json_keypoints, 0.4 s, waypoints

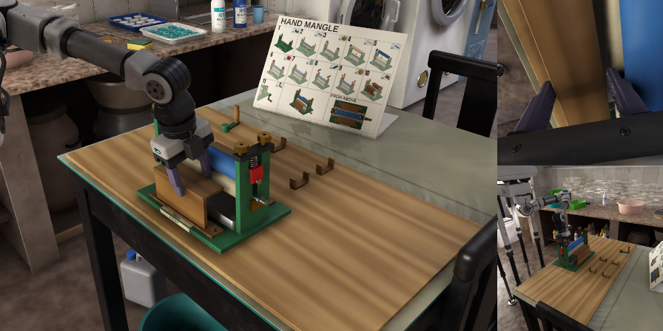R 612 9 107, 19 1 -98, 98 1 19, 61. Base. Camera 129 -673 609, 59 64 -49, 73 -68 0
{"arm": {"points": [589.8, 8.6, 225.3, 572.5, 9.0, 99.8, 652.0, 9.8, 114.9]}, "base": [0.0, 0.0, 0.000]}

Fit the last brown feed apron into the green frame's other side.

{"arm": {"points": [576.9, 9.0, 264.7, 560.4, 9.4, 139.0, 640.2, 10.2, 154.9]}, "base": [0.1, 0.0, 0.000]}
